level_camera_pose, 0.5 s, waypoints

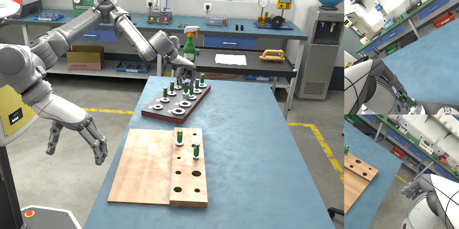R -207 432 638, 0 100 0, 99 0 -15, 104, tips 9 -10 133, 25 112 135, 7 113 135, -11 113 131. L 84 558 1366, 5 100 1, -97 5 -23, 5, tips 16 -35 134, 20 -62 136, 7 -49 68, -11 -46 60. Base. Camera 694, 2 46 89, 100 -3 0
R448608409500600500599500485104t500500500i500500500m500500500r500500500 L521640591505600501403505477005t500500500i500500500m500500500r500500500 B500500500

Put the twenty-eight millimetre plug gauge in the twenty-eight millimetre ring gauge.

L521645597504600502404505474000t508480493i501520492
